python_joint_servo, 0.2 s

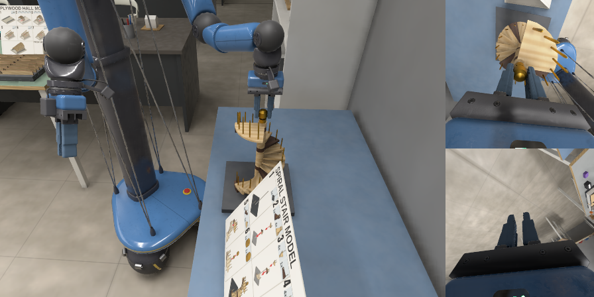R joints 26 -2 133 -16 -105 60, 396 -441 1118, 25 -43 -87, 96 -1 28, 16. L joints -19 34 74 0 -108 142, 601 39 1056, 1 0 -100, -83 -55 -1, 26. Torso joints 830. Base. Camera 994 -616 1544, -50 59 -64, 77 63 -2
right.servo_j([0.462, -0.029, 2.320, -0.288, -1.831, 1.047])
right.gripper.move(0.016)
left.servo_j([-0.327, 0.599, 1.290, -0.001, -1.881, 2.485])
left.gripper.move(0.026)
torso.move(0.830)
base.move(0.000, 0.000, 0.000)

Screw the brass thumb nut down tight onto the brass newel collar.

right.servo_j([0.463, -0.030, 2.321, -0.287, -1.831, 1.046])
left.servo_j([-0.328, 0.597, 1.283, -0.001, -1.872, 2.485])
left.gripper.move(0.000)
